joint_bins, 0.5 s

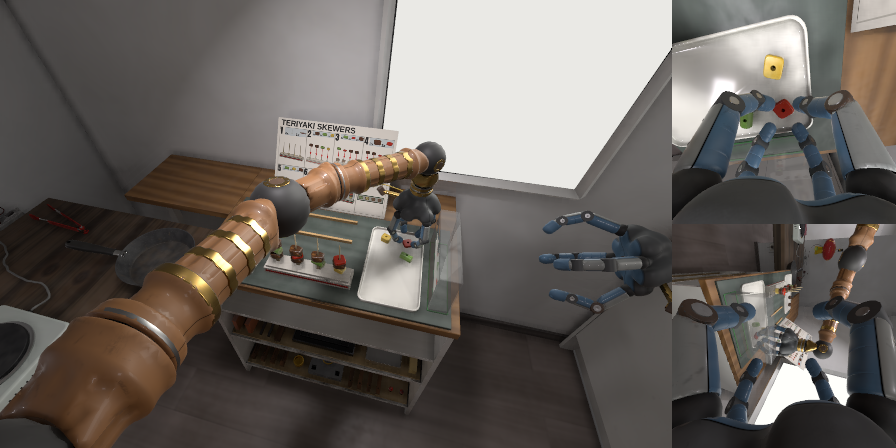R joints 87 50 -67 100 122 -95 -22, 561 -392 260, 12 94 -33, 73 14 67, 112, tips 0 -66 179, 66 0 179, 0 66 178, -66 0 178. L joints -5 77 -86 47 78 -84 -101, 798 -141 53, 0 1 -100, 89 45 0, 42, tips 0 31 179, 31 0 179, 0 -31 179, -31 0 179. Torso joints 352. Base. Head 7 45. Camera 118 5 760, 70 9 -71, 12 -99 0

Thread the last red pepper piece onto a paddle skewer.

128 128 128 128 128 128 128 146 128 128 128 128 128 128 128 128 128 128 128 128 128 126 121 126 133 136 124 37 128 124 127 123 128 126 128 133 126 134 128 126 128 128 128 128 128 128
